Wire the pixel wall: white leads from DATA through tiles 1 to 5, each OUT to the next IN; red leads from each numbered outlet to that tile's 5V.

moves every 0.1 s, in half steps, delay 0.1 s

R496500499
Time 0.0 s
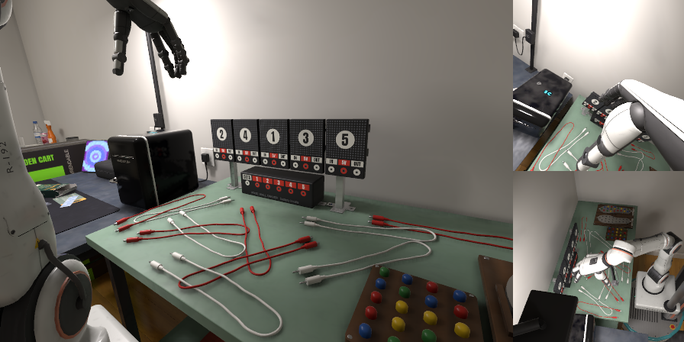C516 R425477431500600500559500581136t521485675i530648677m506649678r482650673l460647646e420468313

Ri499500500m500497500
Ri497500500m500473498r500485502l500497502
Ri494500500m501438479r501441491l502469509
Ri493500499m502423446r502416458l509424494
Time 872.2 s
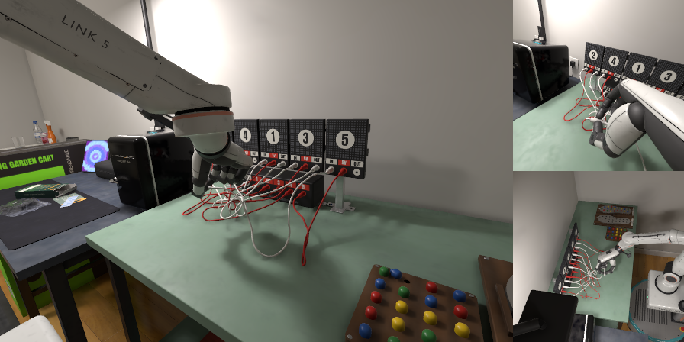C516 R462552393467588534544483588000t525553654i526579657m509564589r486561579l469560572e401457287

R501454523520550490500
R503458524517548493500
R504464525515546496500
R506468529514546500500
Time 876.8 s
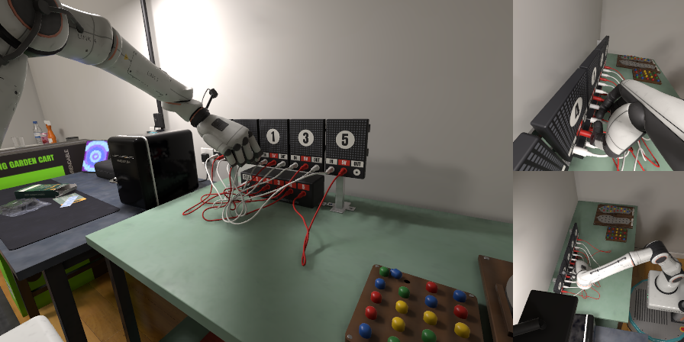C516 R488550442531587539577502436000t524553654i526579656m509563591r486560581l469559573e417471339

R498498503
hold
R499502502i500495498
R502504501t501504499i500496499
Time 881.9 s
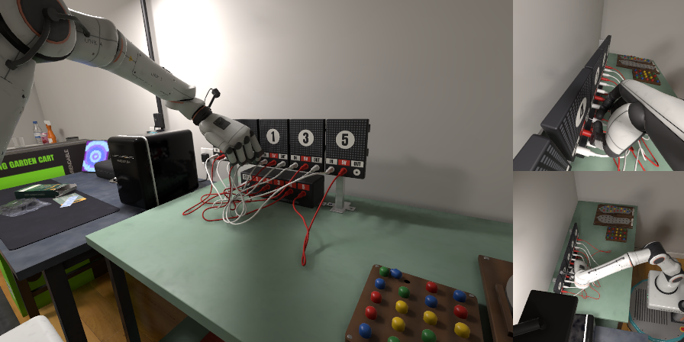C516 R488550443529589537577502436000t524553655i526579657m509564589r486561580l469559573e418472341

Rm500499502
hold
R497502500
R495502497
R491500491
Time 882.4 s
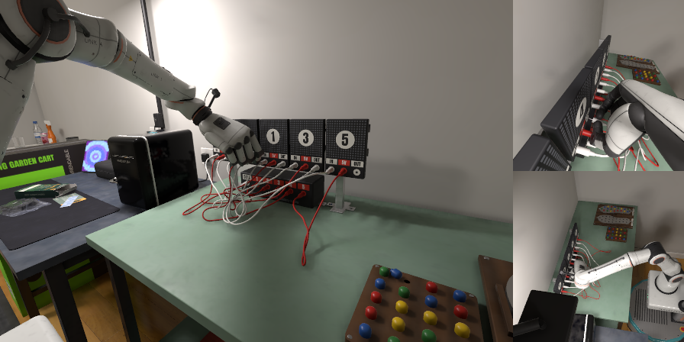C516 R488550443529589537577502436000t524553655i526579657m509563591r486561581l468558573e418472341

R484498484
R477492474
R468486462
R461482452
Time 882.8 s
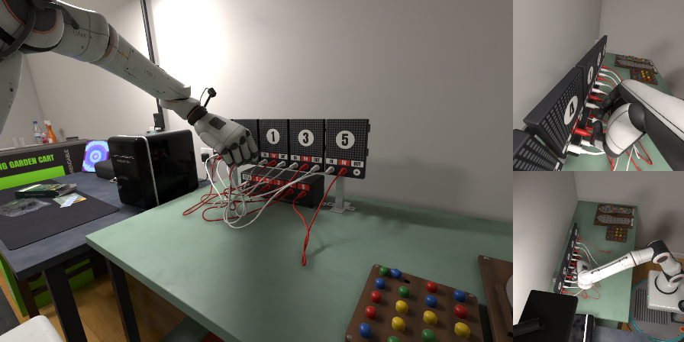C516 R485549439529588537577502436000t524553655i526579657m509563591r486561581l468558573e416470337

R455478443t501505498i501495497m500500499
R453476439t501506497i501494496m500501499r500500499l501501499
R451474438498498499500t501507497i501493496
R459476444498492496500i501492496m500501499
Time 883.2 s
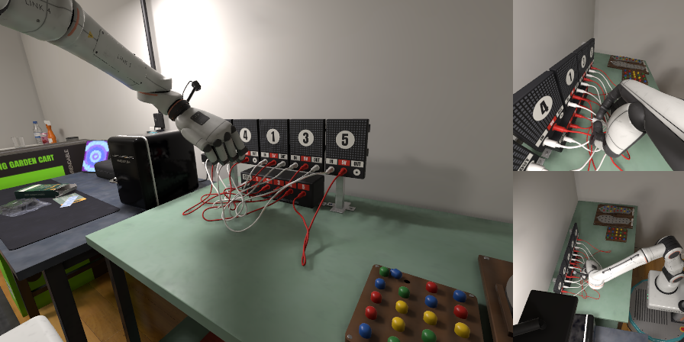C516 R476544426529588537577502436000t524553655i526579657m509564590r486561581l469559573e412463325

R473482456497482493500t501509496
R486488468498470489500r500501499
R499494484499458484500
R504500491500452483500
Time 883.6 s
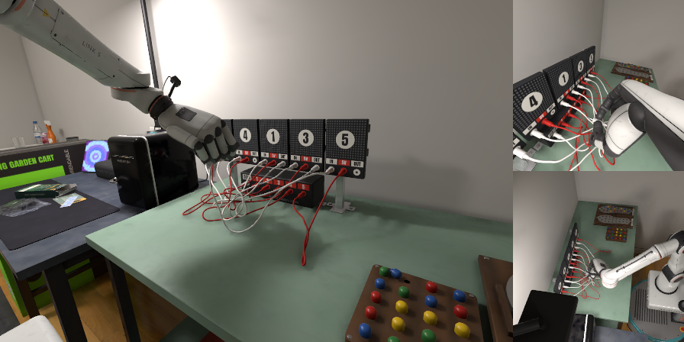C516 R471540418528586542587496451000t524553655i526579657m509564589r486561580l469559572e409459309

R506504492500448483500
R505506489500446483500
R503508485500446483500
R500512483499448484500
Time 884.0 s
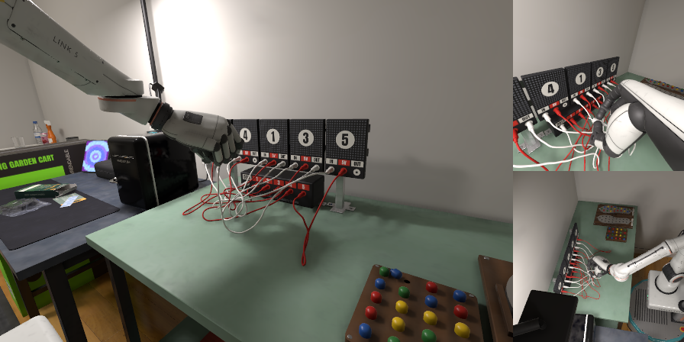C516 R472541416520583551598484488000t524553655i526579657m509564589r486562580l469559572e407457292

R500516480499448487500
R496518478498448489500
R494520474497450490500
R491524471496452492500
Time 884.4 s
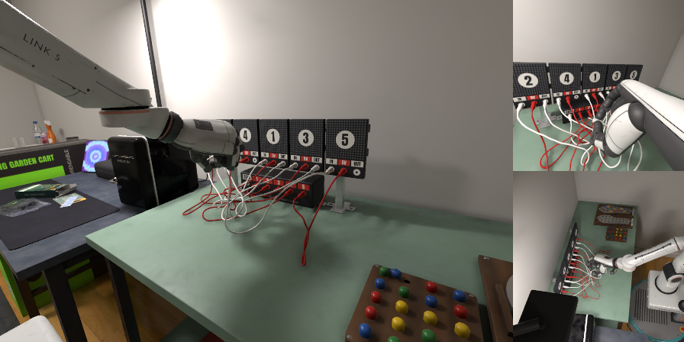C516 R471544412506583555593475527000t524553655i526579657m509564589r486562580l469559572e402458279

R489528470492452494500
R489530467490452497500
R487532466487452501500
R484538464485452504500
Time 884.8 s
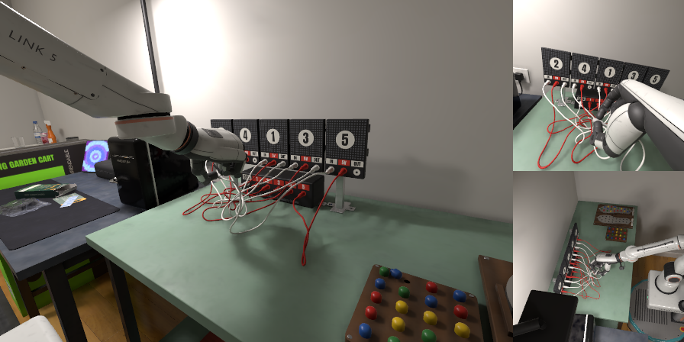C516 R468550405490587549576475560000t524553655i526579657m509564589r486562580l469559572e396459276

R482540463483450507500
R484540461481450509500
R484544461479450512500
R484550464481454513500
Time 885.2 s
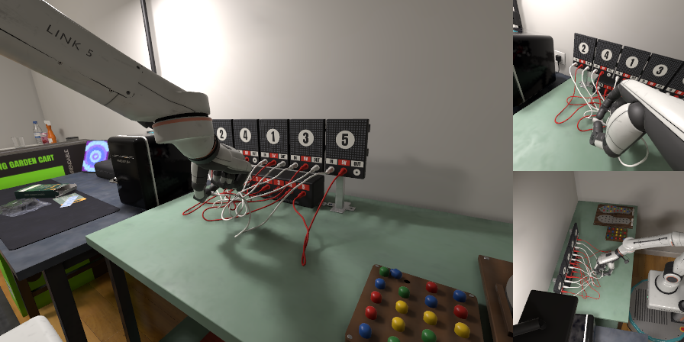C516 R463558396473590533553486583000t524553655i526579657m509564589r486562580l469559572e399458284

R489560470485464511500
R494568481491476509500
R496574492
R498566499499498502500
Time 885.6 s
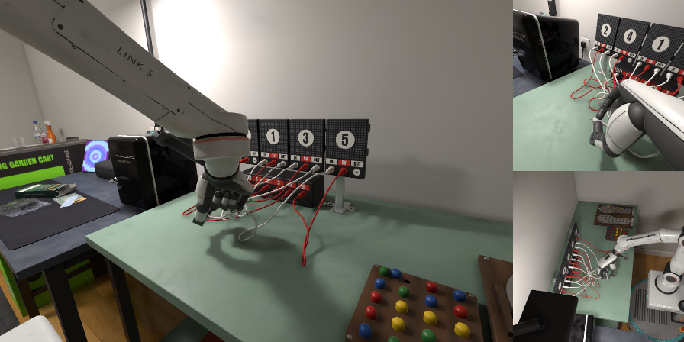C516 R460570388459590514529499596000t524553655i526579657m509564589r486562580l469559572e411457295

R497548500498500499500
R499526502498500499500
R497512500
Rt501508496m500500499
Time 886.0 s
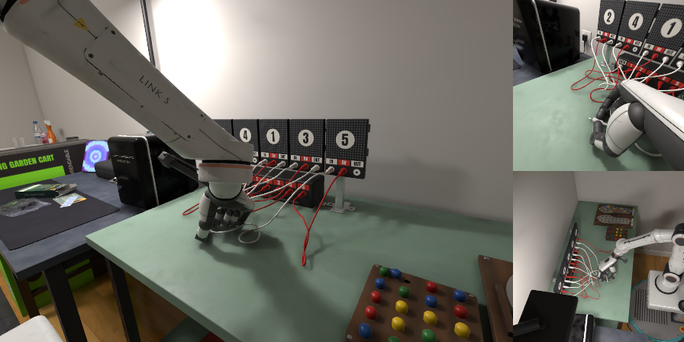C516 R460580388458590512528500596000t525553655i526579657m509564589r486562580l469559572e417458300

Rt501509496i502491496
hold
Rt501508496i502492496m500499501r500499500
Rt500503498i500498498m500498507r500497504l501498504
Rt500497499i499504499m500497511r500497510l502496507
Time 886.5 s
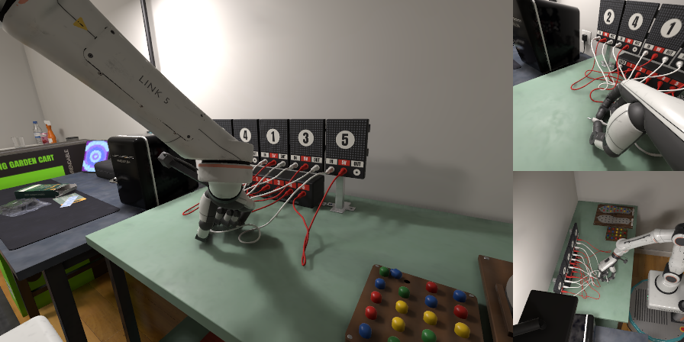C516 R460580388458590512528500596000t525553655i527579657m509564589r486561580l469559572e417458300

R497504500t500495500i499506500m500497512r500497512l501497511
Rt500494501i499507501m499500505
Rm499500503r500499504l500500505
Ri500501500m500500503r500500502
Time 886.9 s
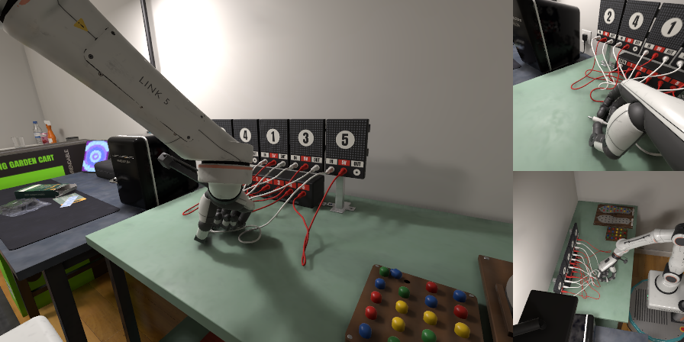C516 R460580388458590512528500596002t525549655i526585657m509560601r486557592l470556583e417458300

Rm500500503
Rm500501503
hold
R500502500500500503500
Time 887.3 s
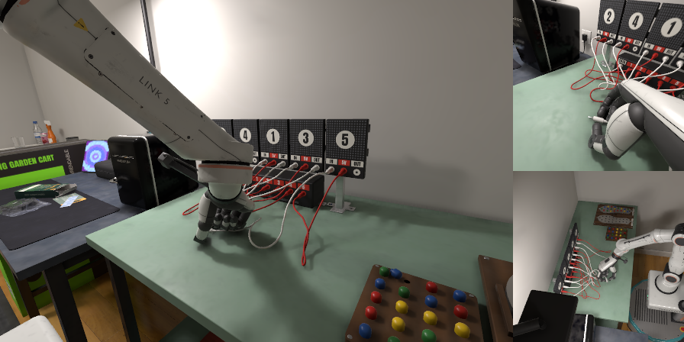C516 R460580388458590512528500596005t525547655i526586657m509561604r486557593l470556585e417458300

R501502498503500507500t500501500
R503500500505500511500
R504500501503500512500
R504502501502500511500
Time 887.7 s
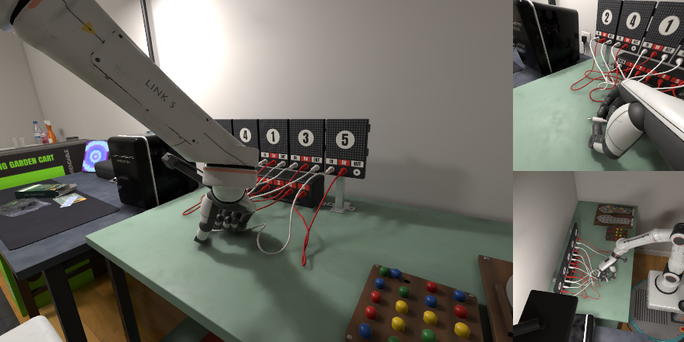C516 R460580387455588513528500596005t525548655i526586657m509561605r486557593l470556585e420458301

R500502500
hold
hold
hold
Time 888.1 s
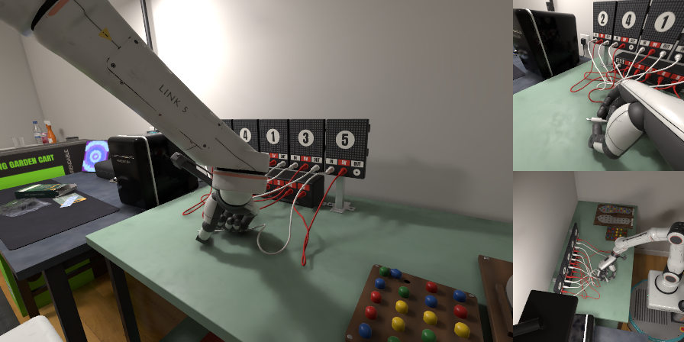C516 R461580387450585514528500596005t525548655i526586657m509561605r486557594l470556585e422459303

R499502502500496500500
R499502504500488500500
R498504506500480500500
R500504507500476500500
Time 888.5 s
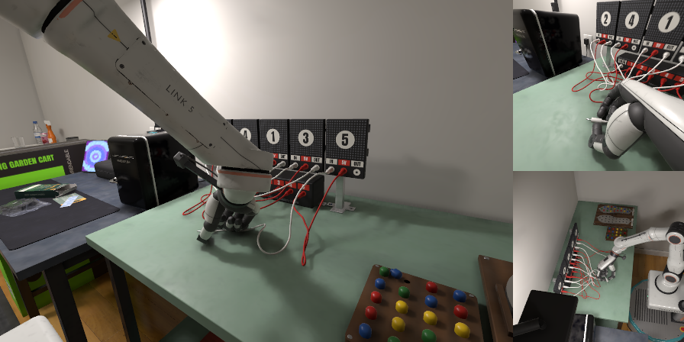C516 R461580388449585512522500598005t525548655i526586657m509561605r486557594l470556585e424459304

R501506506500482500500
R499508504500488500500
R496510502
R496512502
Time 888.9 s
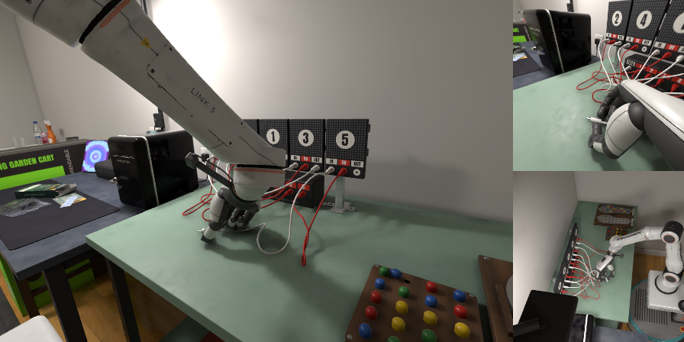C516 R461580388448585505510500600004t526548655i526586657m509562605r486557594l470556585e429461308

Rt498500500i499500500
R496512499
Rr499500501
Rt497500501
Rt498502501i500498501
Rt498504501i500496501
hold
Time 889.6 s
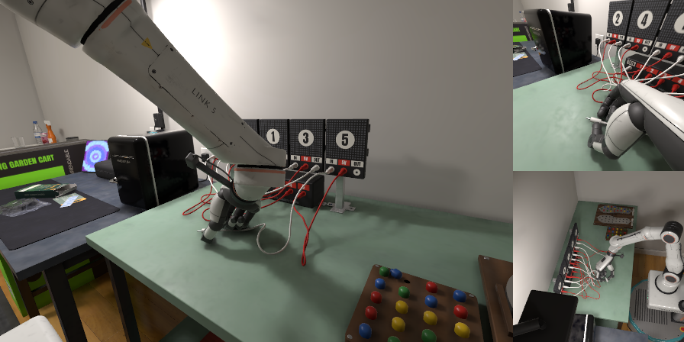C516 R461581388448585505510500600004t526548654i525585656m509562605r485557594l470556585e430461308

R494512501t498504500i500496500r501500500
Rt498503500i500496500
Rt498503500i500496500
Rt498498501i500496501
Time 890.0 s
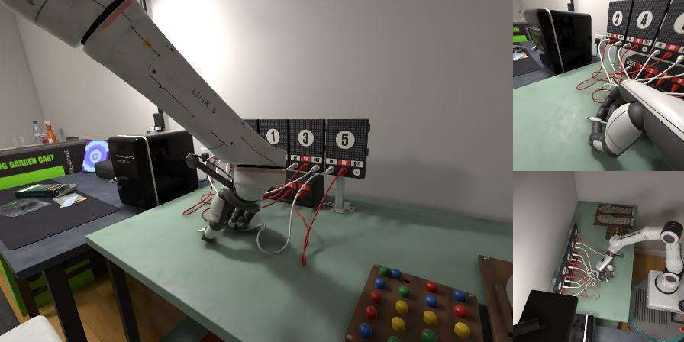C516 R461581388448585505510500600000t526551654i526581656m509561605r486557594l470556585e430461308

Rt498501499i500498499r500500499l500500499
Rt499505498i501495498m500500496r500500496l500500496
Rt499509497i501493497m500500495l501501496
Ri501493497r500500496l501501496
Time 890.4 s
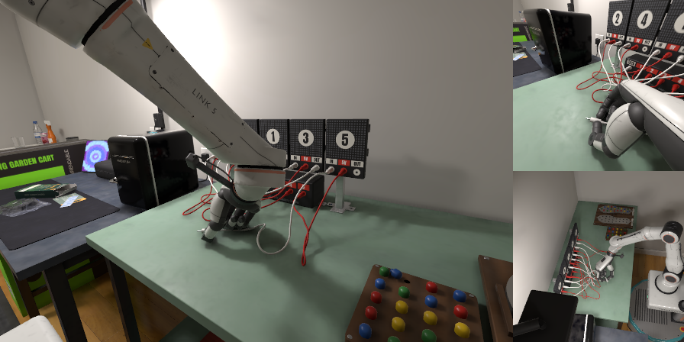C516 R461581388448585505510500600000t526552654i526579655m509562603r486557592l470556582e430461308

Rm500500495r499500496l501501496
Rm500500496r499500496
Rm500500496r500501496l500501497
Rm500500496r500501496l500501497
